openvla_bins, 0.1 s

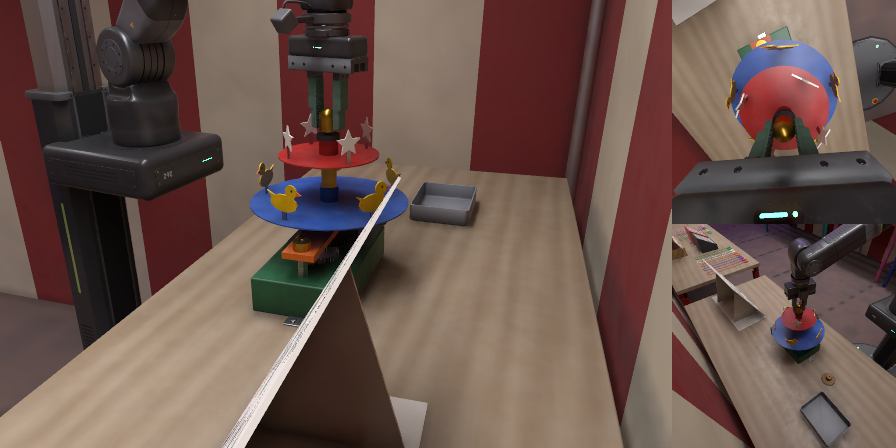R -11 -156 840, 1 93 38, -82 -21 53, 29. Base. Camera 426, -1 -93 -38

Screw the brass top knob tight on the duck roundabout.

128 128 128 128 167 144 44 128 128 128
